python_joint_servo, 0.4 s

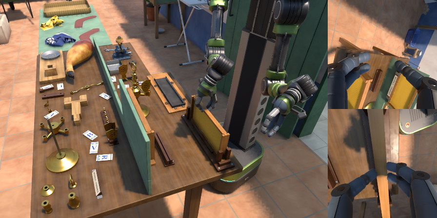R joints -48 33 84 -32 -97 -127, 514 178 180, -6 2 -100, -96 27 6, 14, tips 0 -17 145, 12 14 146, -12 14 147. L joints 49 5 125 53 -64 141, 520 501 280, 67 3 -74, 74 3 67, 44, tips 0 31 145, 12 -30 146, -12 -30 146. Torso joints 638. Base. Camera 1265 843 947, -47 -63 -62, -80 59 1
right.servo_j([-0.829, 0.577, 1.465, -0.564, -1.694, -2.208])
right.gripper.move(0.014)
right.move_thumb(0.000, -0.017, 0.145)
right.move_index(0.012, 0.014, 0.146)
right.move_middle(-0.012, 0.014, 0.147)
left.servo_j([0.852, 0.087, 2.175, 0.928, -1.113, 2.466])
left.gripper.move(0.044)
left.move_thumb(0.000, 0.031, 0.145)
left.move_index(0.012, -0.030, 0.146)
left.move_middle(-0.012, -0.030, 0.146)
torso.move(0.638)
base.move(0.000, 0.000, 0.000)

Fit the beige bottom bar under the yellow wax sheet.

right.servo_j([-0.829, 0.576, 1.465, -0.563, -1.693, -2.208])
right.gripper.move(0.025)
right.move_thumb(0.000, -0.023, 0.145)
right.move_index(0.012, 0.021, 0.147)
right.move_middle(-0.012, 0.021, 0.147)
